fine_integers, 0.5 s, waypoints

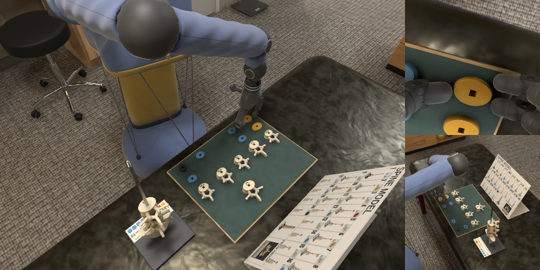R 486 261 682, 0 -1 -100, -50 86 -1, 44, tips 0 -34 159, 15 32 160, -15 33 159. Base. Camera 1097 -185 1551, -56 23 -79, 41 91 -3
48604,26129,68235,8176,-30286,128,4444,0,-3442,15890,1517,3222,15956,-1517,3281,15942,0,0,0

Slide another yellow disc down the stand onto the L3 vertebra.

48667,26095,68247,8290,-30318,77,4015,0,-3131,15782,1517,3118,15948,-1517,3079,15946,8,5,-2
